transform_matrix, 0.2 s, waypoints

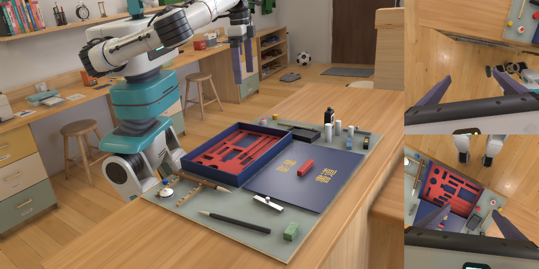R 441 5 255, 0 0 -100, 0 100 0, 128. L 315 442 254, 0 0 -100, 0 -100 0, 128. Base. Camera 773 -1079 554, -40 82 -41, 92 38 -14
right matrix: -1.000 0.000 0.000 0.441 0.000 1.000 0.002 0.005 0.000 0.002 -1.000 0.255; gripper: 0.128
left matrix: 1.000 0.001 -0.004 0.315 0.001 -1.000 0.001 0.442 -0.004 -0.001 -1.000 0.254; gripper: 0.128
base: 0.000 0.000 0.000

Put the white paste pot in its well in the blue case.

right matrix: -1.000 0.000 0.000 0.440 0.000 1.000 0.000 0.006 0.000 0.000 -1.000 0.255
left matrix: 1.000 0.001 0.000 0.314 0.001 -1.000 0.000 0.442 0.000 0.000 -1.000 0.254
base: 0.025 -0.002 -0.111
